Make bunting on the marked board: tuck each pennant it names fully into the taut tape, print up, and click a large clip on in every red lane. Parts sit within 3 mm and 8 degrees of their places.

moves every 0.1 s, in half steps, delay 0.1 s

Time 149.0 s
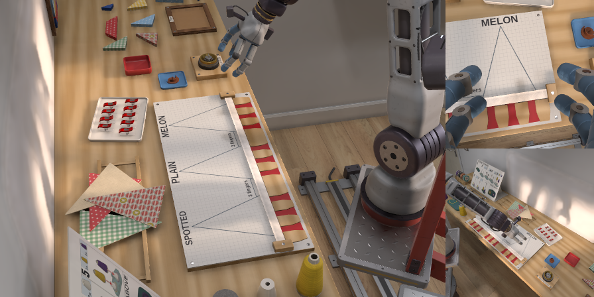C541 R503717588447585497489497599076t518454647i518546647m482546646r482454647e594620528

R421518420503472493500
R422518416503470493500
R426518414505470494500
R431518412505472494500
R436518407505472494500
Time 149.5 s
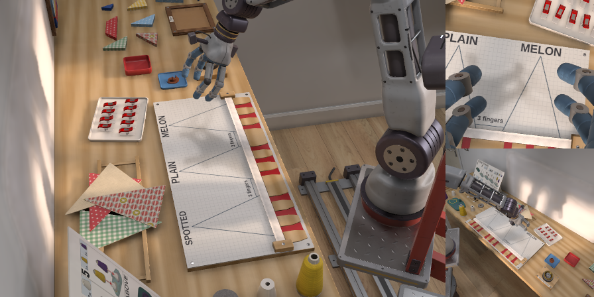C541 R481722563456589487460494592076t518454647i518546647m482546646r482454647e579623528

R439520405504472495500
R443518402506472496500
R446520399506472496500
R452518397506474496500
R457520395506474496500
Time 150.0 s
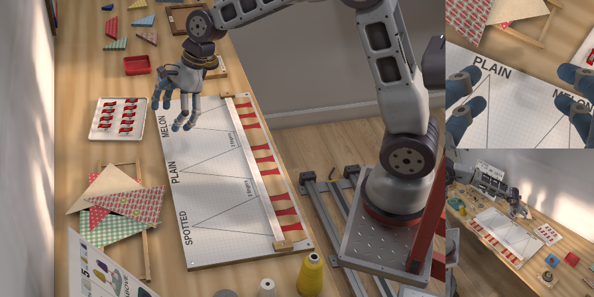C541 R467727539464592482440492580076t518454647i518546647m482546646r482454647e570626524

R460518392506474496500
R465518392506474496500
R470518391507474499500
R475520390507474499500
R478520392507476499500
